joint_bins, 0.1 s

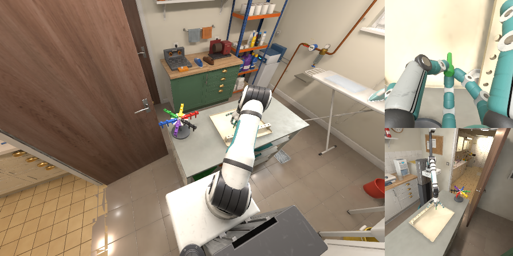R joints 45 58 76 1 41 -165, 532 -463 108, 7 -5 -100, -50 86 -8, 11, tips 0 -13 145, 101 -33 138, 8 12 146, -8 11 145, -100 -32 139. Torso joints 842. Base. Camera 13 153 933, 58 -24 -78, -39 -92 0

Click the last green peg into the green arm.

122 120 133 128 131 132 24 128 128 128 126 128 129 128 128 128 128 128 128 130 129 129 128 128 128 128
